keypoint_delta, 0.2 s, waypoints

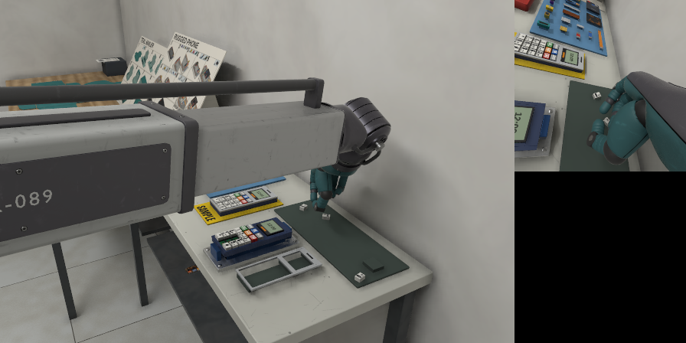R 117 432 743, -16 98 -8, -3 8 100, 0, tips 18 35 104, 19 61 104, 7 36 87, -8 32 78, -18 33 70. Base. Camera 479, 0 43 90, 100 -1 0

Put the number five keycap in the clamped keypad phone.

R516505501494502519505501518t500499500i500500500m500500499r500499499l500500500 B500500500
